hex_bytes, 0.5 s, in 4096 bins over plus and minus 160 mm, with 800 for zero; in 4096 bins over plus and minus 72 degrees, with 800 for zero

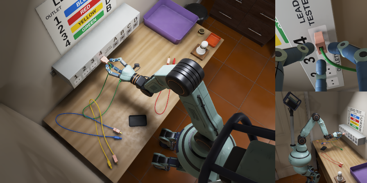R -105 937 555, -82 6 56, -36 71 -60, 26, tips 0 -21 147, 18 10 146, -18 11 146. Base. Camera 1978, 4 92 39, 100 -4 0

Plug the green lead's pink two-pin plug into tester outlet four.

7F880080681A81C6BDF088008648007B87D480283D7E0801800800800
